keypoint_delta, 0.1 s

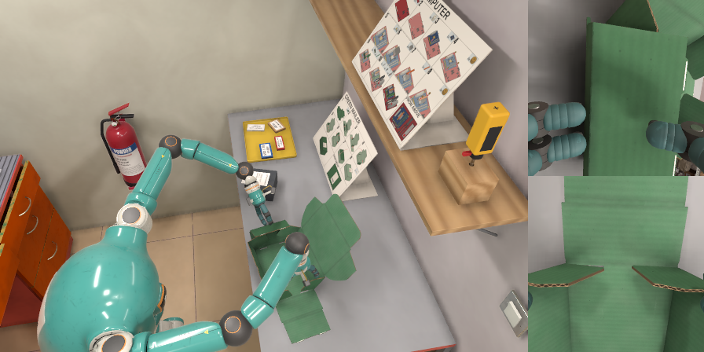R 48 1290 703, 1 100 0, -92 1 -40, 126, tips 0 -73 146, 12 73 147, -12 73 147. L -46 1325 977, 39 67 -64, 22 -74 -64, 40, tips 0 29 130, 12 -28 131, -12 -28 131. Base. Camera 1404, -4 73 68, 100 5 0

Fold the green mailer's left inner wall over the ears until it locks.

R505507498496500498504500502t500504501i500496501m500496501 L500500500501497497499504503t500500500i500501500m500500500 B500500500
